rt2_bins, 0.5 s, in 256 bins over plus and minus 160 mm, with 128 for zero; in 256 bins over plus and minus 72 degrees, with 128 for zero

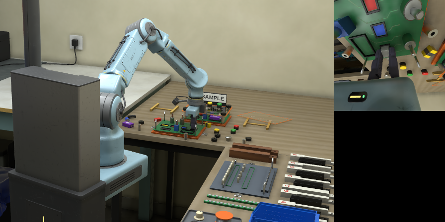R 626 -47 36, 0 -1 -100, 97 25 0, 14. Base. Camera -1339 -1069 775, 82 48 -30, 52 -86 4

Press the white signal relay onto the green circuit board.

0 128 128 142 128 128 128 255 128 128 128
